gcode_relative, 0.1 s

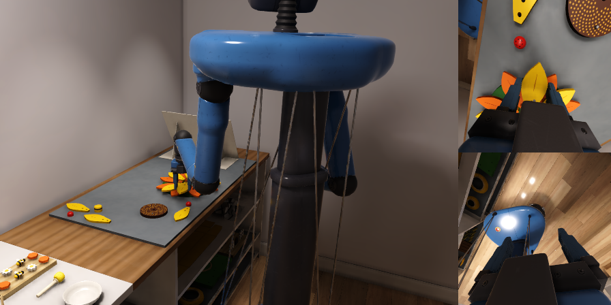R 240 -215 768, 0 0 -100, 0 -100 0, 94. L 461 206 815, -1 0 -100, 51 86 0, 51. Base. Camera -1100 683 1527, 87 -39 -32, -40 -92 4

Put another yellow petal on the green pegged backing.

T2 G91 G1 X4.2 Y-5.3 Z-2.1 A-0.1 B-0.2 C2.0 S41.1
